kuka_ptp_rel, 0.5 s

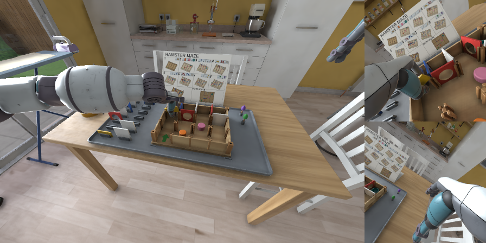R joints 128 67 -56 113 -102 95 -138, 694 -350 367, 0 0 -100, 100 0 0, 119, tips 21 -14 152, 30 130 154, 6 130 155. L joints 123 54 -94 119 46 -70 74, 763 175 59, 8 0 -100, -100 -1 -8, 0, tips 21 -52 151, 29 -67 154, 6 -67 152. Torso joints 271. Base. Head 12 42. Camera 263 17 476, 73 15 -67, 21 -98 0

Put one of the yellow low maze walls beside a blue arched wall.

R: PTP_REL {A1 -0.04, A2 -0.08, A3 -0.05, A4 -0.10, A5 -0.06, A6 -0.02, A7 -0.03}
L: PTP_REL {A1 -0.24, A2 -0.02, A3 -0.05, A4 -0.11, A5 -0.21, A6 0.16, A7 0.03}
L: GRIP(11.3)
L: SET_thumb({thumb_x -0.4, thumb_y 9.8, thumb_z 2.0})
L: SET_index({index_x 0.2, index_y -8.2, index_z 1.5})
L: SET_middle({middle_x 0.8, middle_y -6.1, middle_z 1.3})
